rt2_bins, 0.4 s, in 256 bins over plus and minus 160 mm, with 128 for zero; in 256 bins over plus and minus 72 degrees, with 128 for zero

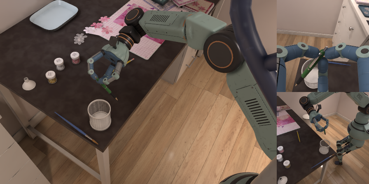R 377 469 1084, -66 66 -35, 75 55 -38, 9, tips 0 -15 132, 10 5 131, -9 6 131. Camera -98 486 1685, 56 -19 -81, -22 -97 8

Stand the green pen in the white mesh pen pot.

0 115 154 133 162 113 135 255 128 128 128 128 128 128 128 128 128
